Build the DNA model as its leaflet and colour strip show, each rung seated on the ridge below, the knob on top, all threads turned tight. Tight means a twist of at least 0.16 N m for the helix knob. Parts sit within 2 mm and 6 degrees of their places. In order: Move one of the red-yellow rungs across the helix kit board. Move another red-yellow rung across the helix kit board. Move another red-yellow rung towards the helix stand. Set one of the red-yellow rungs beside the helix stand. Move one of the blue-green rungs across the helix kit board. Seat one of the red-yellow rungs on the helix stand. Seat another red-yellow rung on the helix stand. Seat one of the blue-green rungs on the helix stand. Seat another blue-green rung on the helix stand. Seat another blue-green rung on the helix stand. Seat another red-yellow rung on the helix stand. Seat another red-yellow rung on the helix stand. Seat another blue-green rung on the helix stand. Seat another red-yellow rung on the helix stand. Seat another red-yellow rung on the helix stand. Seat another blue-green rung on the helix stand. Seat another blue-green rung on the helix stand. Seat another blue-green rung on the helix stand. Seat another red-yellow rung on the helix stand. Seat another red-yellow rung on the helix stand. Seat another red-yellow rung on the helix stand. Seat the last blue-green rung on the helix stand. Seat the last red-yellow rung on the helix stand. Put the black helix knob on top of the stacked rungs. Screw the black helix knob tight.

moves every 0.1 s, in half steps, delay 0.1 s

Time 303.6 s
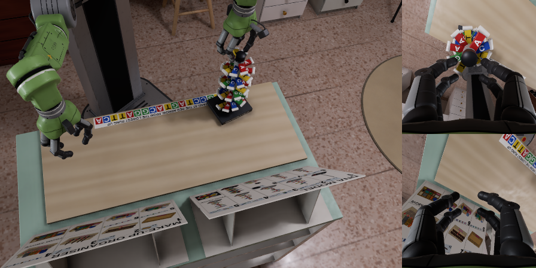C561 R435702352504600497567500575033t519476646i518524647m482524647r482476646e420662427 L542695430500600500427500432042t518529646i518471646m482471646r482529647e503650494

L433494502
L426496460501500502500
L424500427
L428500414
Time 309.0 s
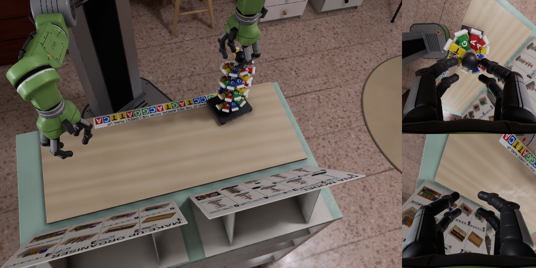C561 R435702352504600497567500575033t519476646i518524647m482524647r482476646e420661427 L543695422499600500569501428040t518528646i518472646m482472646r482528647e507658485

Lt500495500i500504500m500505500r500495500
Lr500495500
Lt501500500i500504500m500504500r500495500
Lt500501500i500504501m500504500r500495500
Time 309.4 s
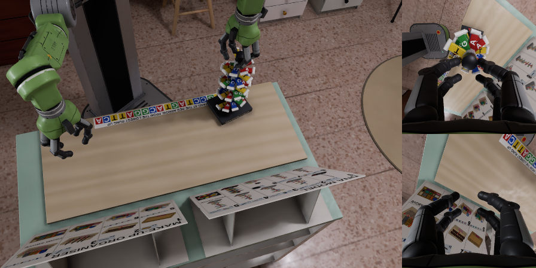C561 R435702352504600497567500575033t519476646i518524647m482524647r482476646e420661427 L543695422499600500569501428029t518522647i518477646m482479646r482521647e507658485

Lm500504500r500495500
Li500499500m500504500r500495500
Lm500504500r500495500
Lm500504500r500495500
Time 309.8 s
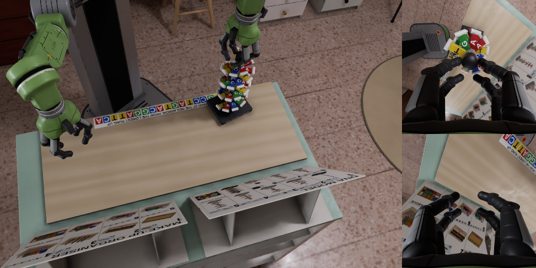C561 R434702352504600497567500575033t519476646i518524647m482524647r482476646e420661427 L543695422499600500569501428028t518523647i518479647m482483646r482516647e507658485

Lm500505500r500495500
Lm500505500r500495500
Lm500505500r500495500
Lm500505500r500495500
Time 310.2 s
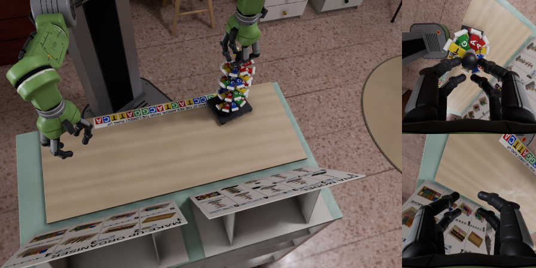C561 R435702352504600497567500575033t519476646i518524647m482524647r482476646e420661427 L543695422499600500569501428030t518523647i518478646m482488646r482510647e507658485

Lm500505500r500495500
Lm500505500
Lt500496499i500504499m500504498r500495498
Lt500489496i500515495m500514492r500485492
Lt500482494i500524491m500523487r500476486
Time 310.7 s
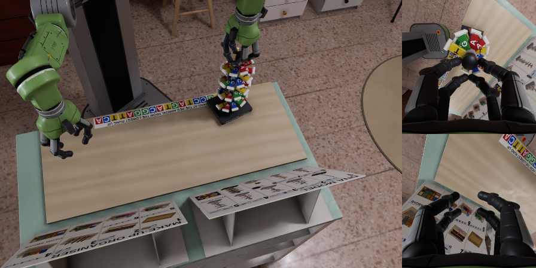C561 R435702352504600497567500575033t519476646i518524647m482524647r482476646e420661427 L543695422499600500569501428029t518523647i518478646m482493647r482506647e507658485

Lt500481493i500525490m500525486r500475485
hold
hold
Re501502497 L498496505499510498500e497490504
L497496506499520498500
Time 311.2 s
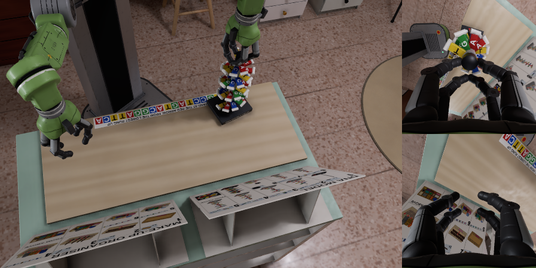C561 R435702352504600497567500575033t519476646i518524647m482524647r482476646e420661427 L543695422499600500569501428023t518520646i518481646m482494645r482504646e507658485

L497498506500524500500
L498498508500524500500
L498498508500524500500
L499498507500524500500
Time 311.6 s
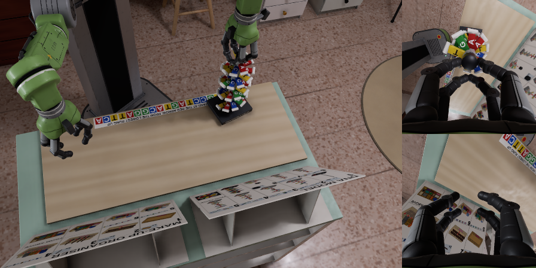C561 R435702352504600497567500575033t519476646i518524647m482524647r482476646e420661427 L543695423499600500559500419023t519520646i518481646m482494645r482504646e506656486

L498498505500518500500
L496498505498512501500
L496498505500510500500
L497498504500510500500
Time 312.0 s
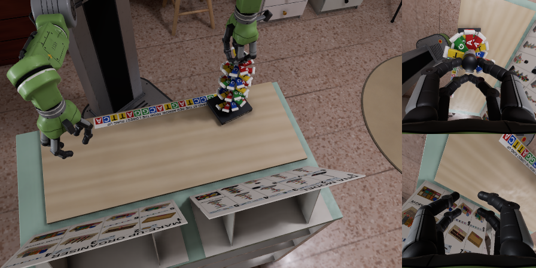C561 R435702352504600497567500575033t519476646i518524647m482524647r482476646e420661427 L543695423500600500547500412023t519520646i518481646m482494645r482504646e506656487

L496498502500510500500
L496498505500510500500
L496498505500516500500
L497498506500522500500
